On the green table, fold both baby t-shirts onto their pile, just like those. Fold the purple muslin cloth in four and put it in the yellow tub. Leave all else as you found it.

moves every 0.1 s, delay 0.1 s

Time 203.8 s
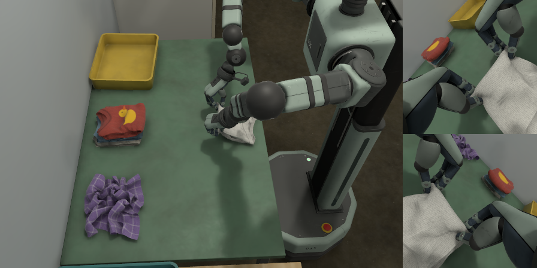C551 R510765498516597480404510472004t514524604i518540605m503540606r490539602e525681574 L510765472517597520595490469003t514473605i519457606m502459606r490462602e533663410

R498471500500500505500 L498471500500499505500
R497470500500499506500e502483502 L497471500500499506500
R496471501500499506500e503486504 L497471500500499506500
R495472501500499507500e503484502 L496472501500499507500
R494473500500499507500e503483501 L494473501500500507500
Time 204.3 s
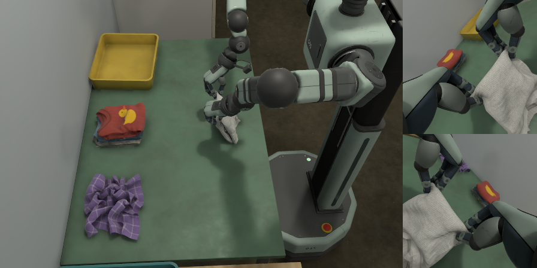C551 R508750498506598480404500471004t514524604i518540605m503540606r490539602e526671575 L508750473507598520596499471002t514473605i519456606m501459606r490462602e538652408

R493475500500499506500 L493475500500500506500
R491476500500499506500 L492476500500499506500t503465483
R490476500500499507500 L491476500500499507500e508491496
R488476500500499507500 L488476500500499507500e508492496
R486477500500500507500 L486477500500499507500
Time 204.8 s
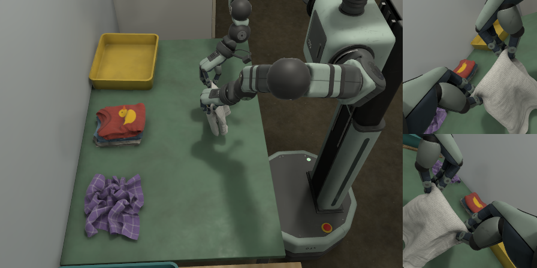C551 R502736498494598480406487469003t514524604i518540605m503540606r490539602e528661576 L502736473494598520595512472002t514472605i519456606m501459606r490462602e544643407

R483477500500500508500 L484477500500499508500
R482477500500499508500 L483478501500500508500
R481479500500499508500 L481479501500499508500
R480480500500499508500 L481480500500499508500
R481482500500499507500 L482483500500499507500
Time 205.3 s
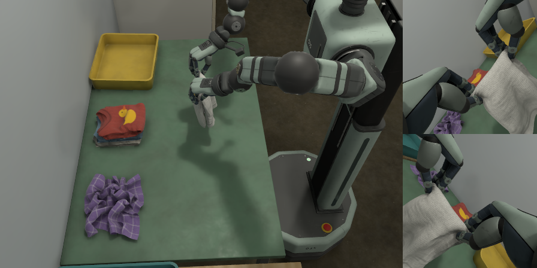C551 R492726498481596480408475468003t514525604i518541605m503540607r490539602e530657578 L492726473481596520593524473002t514472605i519456606m501459606r490462602e546639407

R484485501500499506500e502503506 L484486500500499506500
R488489500499500505500 L488489500500499505500
R492493500499500504500 L492492500500500504500
R497496500
hold
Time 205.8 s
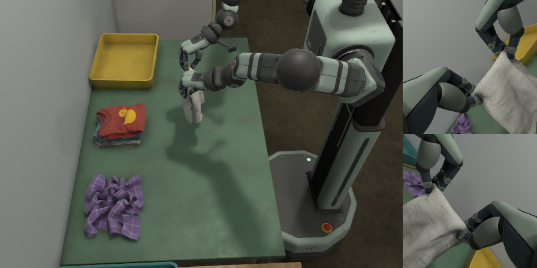C551 R484720498473594479411467468003t514525604i518541605m503540607r490539602e531657580 L485720473472594519591532474002t514472605i519455606m501459606r490462602e547638407

hold
hold
hold
hold
hold
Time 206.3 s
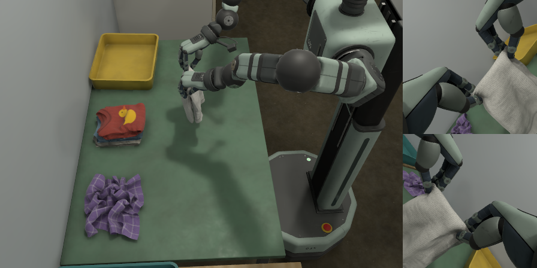C551 R484720498473594479411467468003t514525604i518541605m503540607r490539602e531657580 L485720473472594519591532474002t514472605i519455606m501459606r490462602e547638407

hold
L501499500
hold
hold
hold
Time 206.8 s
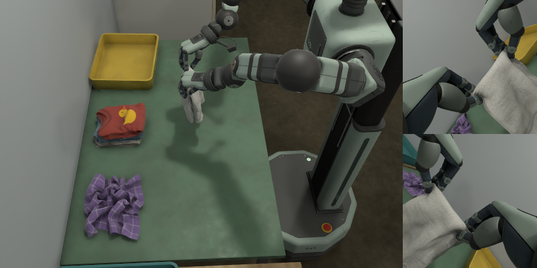C551 R484720498473594479411467468003t514525604i518541605m503540607r490539602e531657580 L485720473472594519591532474002t514472605i519455606m501459606r490462602e547638407

hold
hold
B505500500
B515500500
B528500500
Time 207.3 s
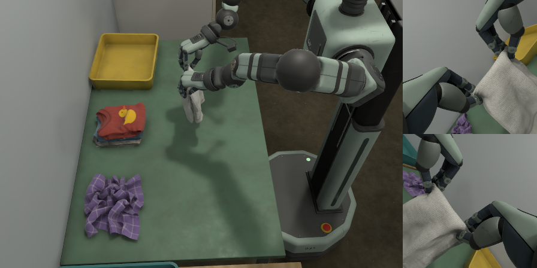C551 R484720498472594479411467468003t514525604i518541605m503540607r490539602e531657580 L484720473472594519591533474002t514472605i519455606m501459606r490462602e546638407

B537500500
B539500500
B535500500
B525500500
B512500500
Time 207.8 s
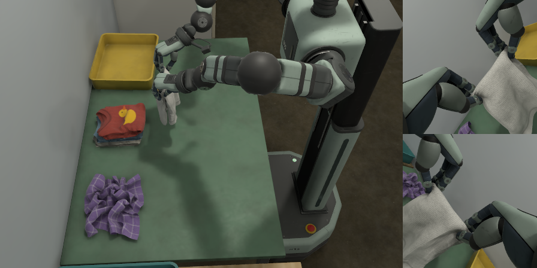C551 R462721497473594479411468468003t514525604i518541605m503540607r490539602e511657579 L463721472473594519591532474002t514472605i519455606m501459606r490462602e526638406

hold
hold
hold
hold
hold
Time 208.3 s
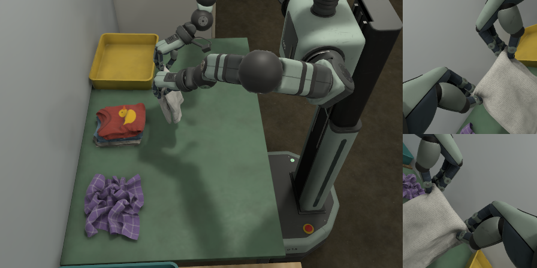C551 R464719497472594479411467468003t515525604i518541605m503540607r490539602e510657579 L465719472472594519591533474002t514472605i519455606m501459606r490462602e526638406

hold
hold
hold
hold
hold
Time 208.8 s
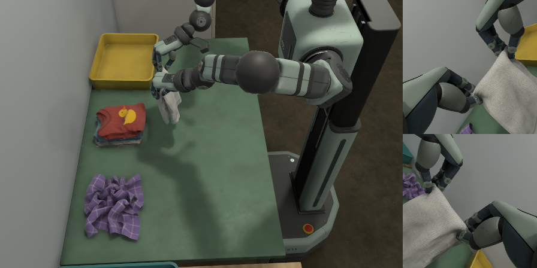C551 R463720497473594479411467468003t515525604i518541605m503540607r490539602e510657579 L464720472472594519591532474002t514472605i519455606m501459606r490462602e526638406

hold
hold
R498498500500500502500 L497498500500500502500
R493496500500500503500 L493496500500500503500
R487495500500500505500 L487495500500500505500
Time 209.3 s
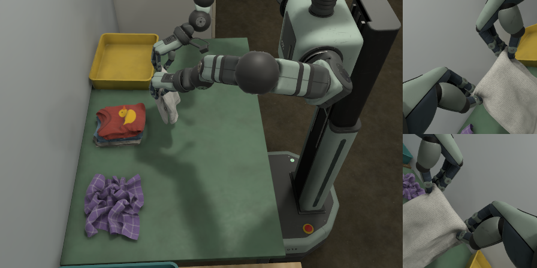C551 R462720497471593479412466468003t515525604i518541605m503540607r490539602e510658579 L463720472471594519590534474002t514472605i519455606m501459606r490462602e526638406

R481494500500500507500 L482494500500500507500
R477493500499500508500 L477493500500500509500
R474493500499500509500 L474493500500500509500
R473494500500500509500 L473494500500500509500
R473495500500500509500 L473494499500500510500t503466483
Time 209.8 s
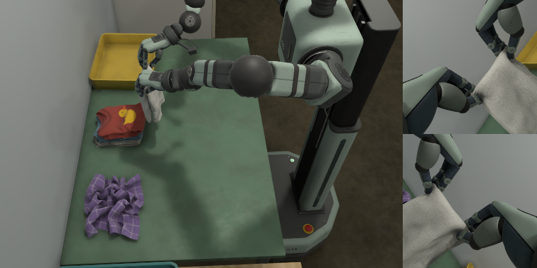C551 R448717496458588478418453468003t515525604i518542605m503541607r490539602e509661579 L449716472457588519584547474002t514471605i519455606m501459606r490462602e522642407

R473496500499500509500 L474496499500499510500
R473496499499500509500e495511496 L473497499500499509500
R473498499500500509500e494512494 L473498500500500508500
R473499499500500509500 L473500500500500508500
R473501499500500508500 L473501499500500508500
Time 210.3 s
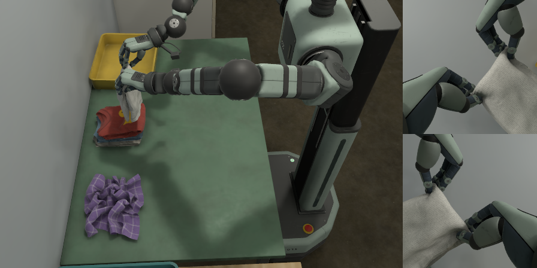C551 R434715496446581478425442468003t515526604i518542605m503541607r490539602e507664578 L435715471445581518577558474002t514471605i519455606m501459606r490462602e518647410

R473501499499500508500 L473501498500500509500
R473503499499500508500 L474502498500500508500
R473503499500500508500 L474504499500500508500
R473505499500500507500 L473505500500500508500e487525513
R474505500499500507500 L473506499500500507500m503512493e488527513
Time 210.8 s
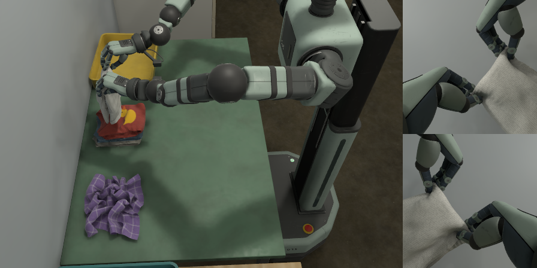C551 R418717496435573478434432469003t515526604i518542605m503541607r490539602e504669571 L419717471434572518568569473002t514471605i519454607m501458606r490462602e512655416

R476506500500500507500 L476506499500500506500e489526514
R479505499500500506500 L479505499500500506500
R485504499500500504500 L485504499500500505500
R491503500499500503500 L490503499
R496500500
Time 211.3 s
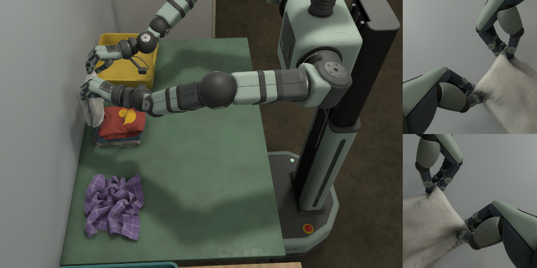C551 R406720495429566478441426469003t515526604i518542606m502541607r490539602e500676562 L407720470427566518561575473002t515471605i519454607m504458607r490462602e507667422

R500500500500500501500 L500499500500499501500
hold
hold
hold
hold
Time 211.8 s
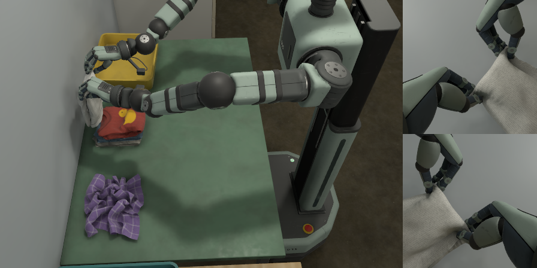C551 R405720495428565477442425469003t515526604i518542606m502541607r490539602e500677561 L406720470426565517560575473002t515471605i519454607m504458607r490462602e506668423

hold
L502499499
hold
hold
hold
hold
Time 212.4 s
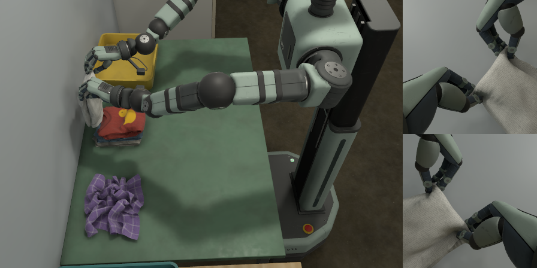C551 R405720495428565477442425469003t515526604i518542606m502541607r490539602e500677561 L406720470426565517560575473002t515471605i519454607m504458607r490462602e506668423

hold
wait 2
R499502501 L499501500
R496505501 L497504500
R495509501 L495509501
R495512501 L495512501
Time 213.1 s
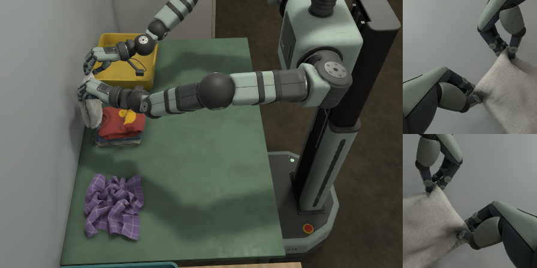C551 R404722495428565477442425469003t515526604i518542606m502541607r490539602e500679560 L405722470426565517560575473002t515471605i519454607m504458607r490462602e506669424

R496515501 L496514501
R499515501 L499516500
R505516501 L505516500
R510515500e500514499 L510515500
R514512500 L514512500
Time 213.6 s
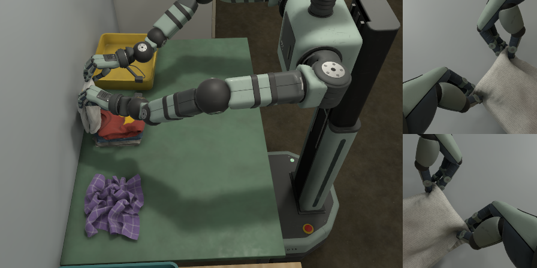C551 R404731495428565477442425469003t515526604i518542606m502541607r490539602e500685557 L405731470426565517560575473002t515471605i519454607m504458607r490462602e505677426

R516507501 L516507500
R519504501 L519503500
R521502501 L521502501
R521502501 L521502501
R521502501 L521503500e502499492
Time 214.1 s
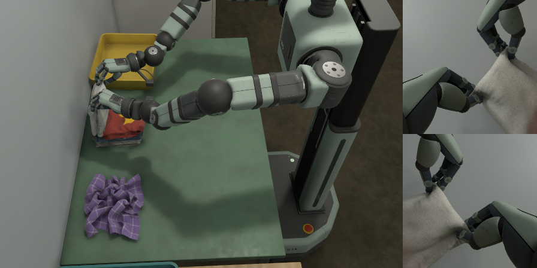C551 R412734496428565477442425469003t515526604i518542606m502541607r490539602e500685561 L413734471426565517560575473002t515470605i519454607m504458607r490462602e505675424

R520504500 L520504500e501498493
R519505500 L519505501e500499497
R518507500 L519506501e500501499
R518509501 L519509501
R518511501500500501500 L517510500
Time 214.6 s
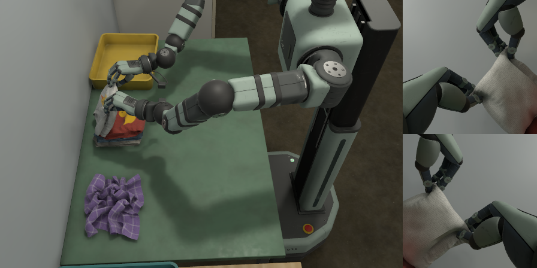C551 R422737496428565477442425469003t515526604i518542606m502541607r490539602e501684565 L423737471426565517560575473002t515470605i519454607m504458607r490462602e506673421

R517511501e501509500 L517511500500500501500
R517512500500500501500e501513500 L517513500
R516512500e501512499 L516513501500501501500
R515513501500500501500 L515512501500501502500
R514513500500500502500 L514513501
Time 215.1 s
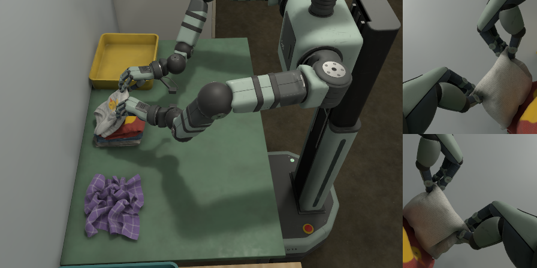C551 R430744497427565477443424469003t515526604i518542606m502541607r490539602e502688565 L431743471426564518559576473002t515470605i519454607m504458607r490462602e506676423

R514514499 L514514500
R513514500 L513515500500500501500
R512515501500500501500 L512516500
R511515500 L511515501
R509515500 L510514501500500501500
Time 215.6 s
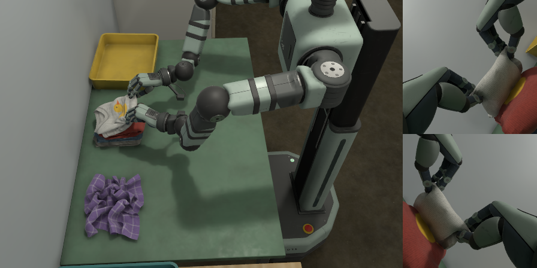C551 R437752497426563477444423469003t515526604i518542606m502541607r490539602e502694563 L437751471425563518558577473002t515470605i519454607m504458607r490462602e505683426

R507513500 L508513500
R506510500 L506510500
R504506500 L504506500
R503503500 L503503500
hold
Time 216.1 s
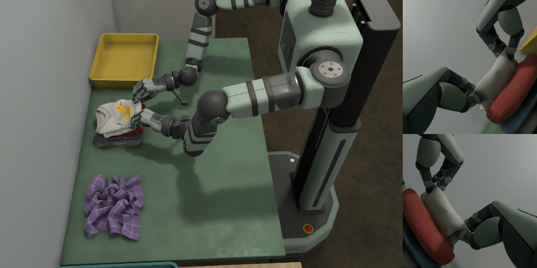C551 R439757497426563477444423469003t515526604i518542606m502541607r490539602e503699560 L440757472424563518557577473002t515470605i519454607m504458607r490462602e505690429

hold
hold
hold
hold
R501498501
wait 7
R503500500500500501500 L503500499
R504500501500500502500 L504501498500500501500
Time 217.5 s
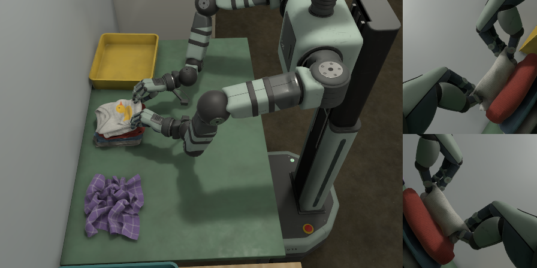C551 R440757497426563477444423469003t515526604i518542606m502541607r490539602e503699560 L440757471424563518557577473002t515470605i519454607m504458607r490462602e505690429

R504501502500500502500 L505501498500500502500
R504501502500500502500 L505500498
R505501502 L505501498500499502500
R505500502500500502500 L505501499
R503500502 L504500499500500501500
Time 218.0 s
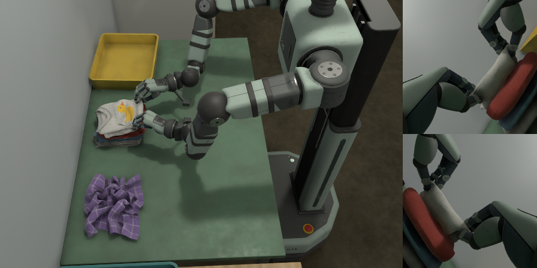C551 R441758498424560477447421469003t515527604i518543606m502541607r490539602e503701560 L442758471422561517555579473002t515470605i519454607m504458607r490462602e505692430

L502499499
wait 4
Rt502530486 Lt502468484
Rt500522492i498487494m501496496r499506501 Lt500478490i497516493m500505495r499494501
R502498500500500499500t498504499i500505500m501510499r499514501 L502498499t498498498i499498498m499491498r499484501
Rt498490501i500516501m500519499r499523500 Lt497513500i499486499m500483499r499478500
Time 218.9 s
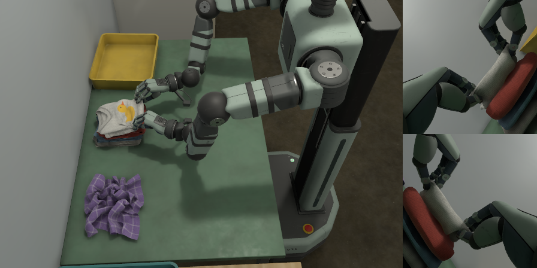C551 R441758498424561477447421469005t515527604i521544606m502545607r489544603e503701560 L442758471422560517555579473004t515470604i521453607m503455606r489457603e505692430

R502498500t498488501i498519500m501516499r500518499 L502498500500500499500t497515500i498484499m500484499r500484500
R503498501500500499500t498486500i498518498m501513498r501511499 L503498500t498516500i497484498m500485499r501492499
Rt499494500i498509498m501507499r501505499 L503497500500500499500t500507500i498493499m500493500r501494499
R503498500500500499500i499502500m500503500 L503498500500500499500t500502500
R503498500500500499500t500501500i500499500m500501500 L503498500500500499500i500501501m500500501
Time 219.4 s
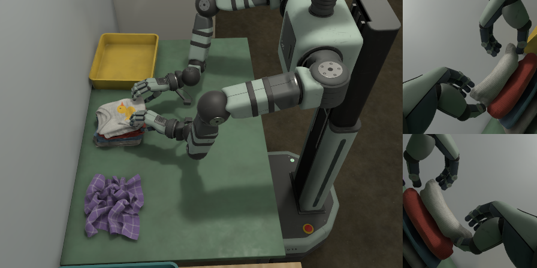C551 R442757498425562477446422469036t512515604i518564605m504563605r489562602e503700560 L443757470423562517556578473036t512485604i517436605m503437605r490439602e505691430

R504497500500500499500 L504498500500500499500m500501500
R507497501500500498500i500499500 L507498500500500498500t500499500
R510498501500500498500 L511498499500500498500
R515498502500500498500 L515497499500500498500
R519498502500500497500e501499507 L519498499500501497500e501497496
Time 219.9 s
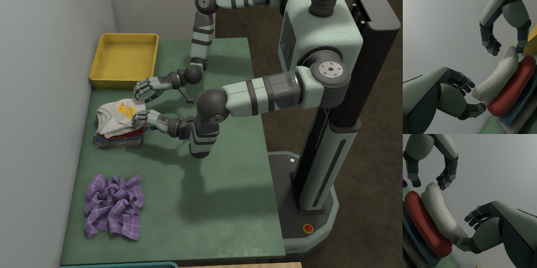C551 R445757499427564477443424469034t512516604i518563605m504563605r490563602e503698562 L446757470425564517559576473034t513484604i517437606m503437605r490437602e505689429

R520497503500500497500 L520498498500501496500e501498492
R519497503500500496500 L520497497500500496500e502499486
R517495504500499494500 L518494496500500495500e503494480
R515493506501499493500 L516493495500500493500e503487479
R514490508501500490500 L514490493501500490500e504472479
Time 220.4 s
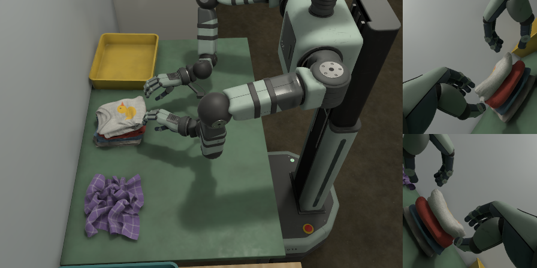C551 R454755501433570477437429469034t512516604i518562605m504563605r490563602e503696566 L455755469431570517565571473034t513484604i517437606m503437605r490437602e506687424

R514488510500500488500 L514488492501501488500
R513484511500500486500 L514484490501501486500
R512485512500500485500 L514485489500500485500
R508490508500500490500 L509490492500499490500
R505496504 L504496496
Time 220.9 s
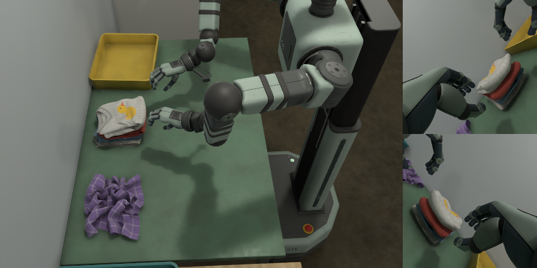C551 R461748506451584478422446468034t512516604i518562605m504563605r490563602e507677580 L463749464449584518580554474034t513484604i517437606m503437605r490437602e510664412

hold
hold
hold
hold
R502500500 L503500500
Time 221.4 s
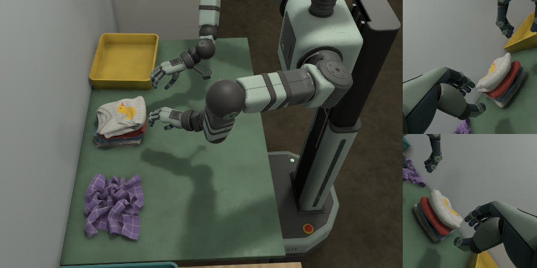C551 R461749506452585478422447468034t512516604i518562605m504563605r490563602e507677581 L463749464450585518581553474034t513484604i517437606m503437605r490437602e511664412

R502501500 L503500500
hold
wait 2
R502499500
Lt513494501i501492500m500496501r500499501
Lt534478495i502472496m500482503r499491501
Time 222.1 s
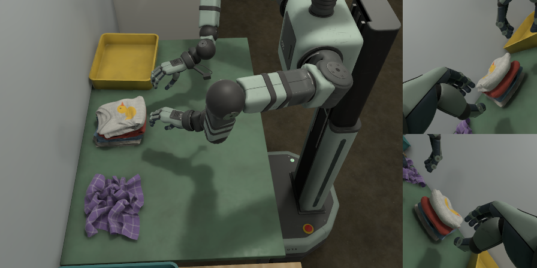C551 R461749506452585478422447468034t512516604i518562605m504563605r490563602e507677581 L463749464450585518581553474034t513484604i517437606m503437605r490437602e511664412

Lt544461482i504454486m500454496r498473499
Lt533448467i504455479m500443483r497456491
Lt504446461i503472483m501454479r497456484
Lt490461471i502488490r497469482
Lt491481485i501493493m500492492r499487490
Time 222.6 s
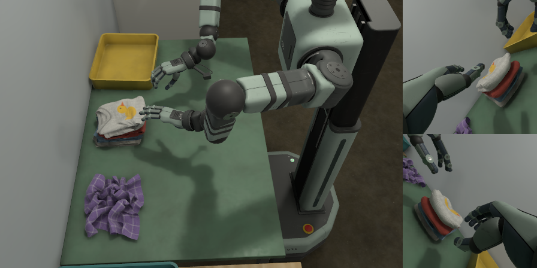C551 R461749506452585478422447468034t512516604i518562605m504563605r490563602e507677581 L463749464450585518581553474037t560433577i521387589m503380595r487395596e511664412

Lt495494495m500497496r499492492
L501500500500501500500t496498500
R502499500500501500500 L500500501500502500500
R502499500501501499500 L498501502500504499500
R503499500501502499500 L496502503499507498500
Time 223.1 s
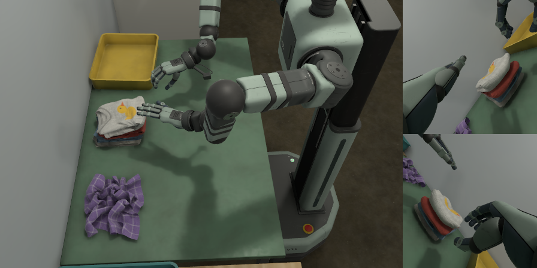C551 R461749507452585478421447468034t512516604i518562605m504563605r490563602e507677581 L463749464450585519580553473025t548413562i523380582m504372586r485379582e511664412

R504498501501502499500 L493503504498509498500
R505498502501502499500 L491504506498511499500
R504498502501503499500 L490505508498513498500
R505499502501503498500 L490506508498514498500
R505498501502503497500 L490505507499514499500
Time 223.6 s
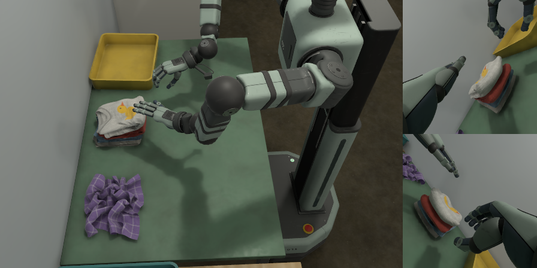C551 R463748507453586482419449470034t512516604i518562605m504563605r490563602e507676581 L459751467457587525576549458024t547413562i523380582m504371586r485379582e510662414

R505498502502503497500 L490506508499514499500
R505498502501503498500 L489506508499513499500
R505499501501502497500 L489507508499513499500
R505499501501502497500 L489508509500514500500
R505498502501503497500 L489508509500514500500
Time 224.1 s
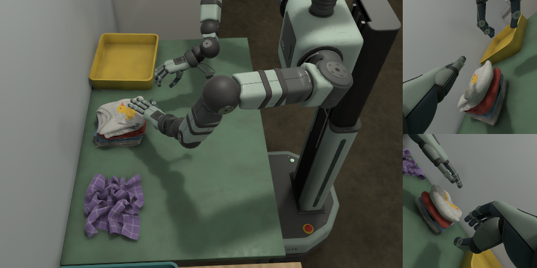C551 R465748508456589486415454473034t512516604i518562605m504563605r490563602e509676583 L453755471467588533564547439024t547413562i523380582m504371586r485379582e508666418

R505498502501503497500 L488508508500514500500
R505498502501503497500 L488508508500514501500
R505499501501502497500 L489509509501514501500
R504499501501502496500 L489509510501514500500
R504498502501503496500e501517501 L488509509500513500500
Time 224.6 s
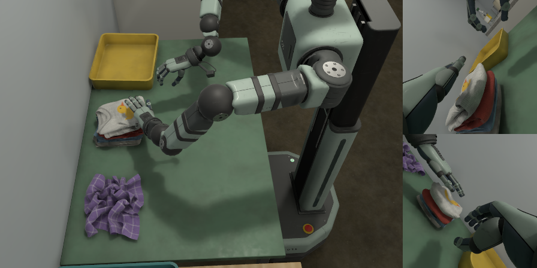C551 R467747509461591489412459477034t512516604i518562605m504563605r490563602e511680586 L446760476476588541545547424024t547413562i523380582m504371586r485379582e506678422

R504498502501503497500e500516498 L489509508500512500500
R504499502502502497500e498512495 L491507508500511501500
R503499501 L493505506500508501500
R502498501501501498500 L496504502500505501500
L499504500
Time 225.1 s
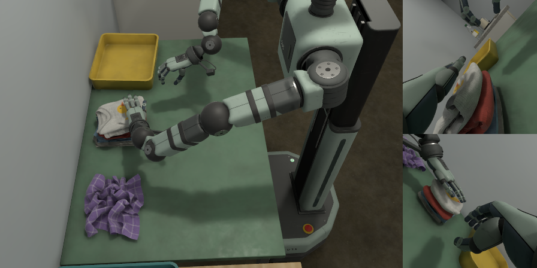C551 R468746510466594492409465480034t512516604i518562605m504563605r490563602e510687585 L440765481486588545527547416024t547413562i523380582m504371586r485379582e509705428

R502499500 L501504498
L502505500
L502509500
L502512500
L502514500
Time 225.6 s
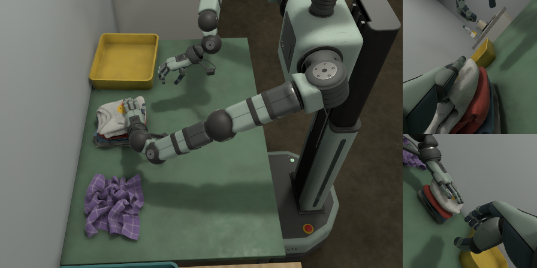C551 R469746510467594493408466480034t512516604i518562605m504563605r490563602e510687585 L440770481486588545526547416024t547413562i523380582m504371586r485379582e512713431

L502514500
L502513500
L502512500499500500500
L503511500
L503508500
